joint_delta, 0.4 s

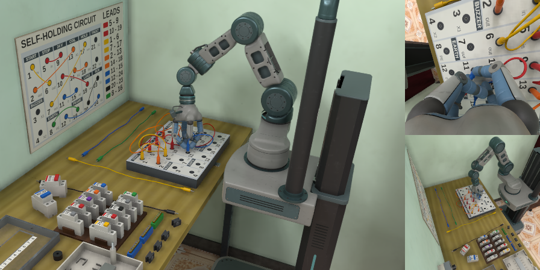R joints 84 -85 25 118 -20 46 70, 376 -70 31, -17 24 -96, 55 -79 -29, 0, tips 0 28 121, 13 0 154, 0 44 157, -13 0 155. Torso joints 587. Base. Camera -162 1314 870, 29 -83 -47, -93 -36 6

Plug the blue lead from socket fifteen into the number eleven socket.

R500465489526547464497500t500500500i483500489m500501500r518500489 B500500500
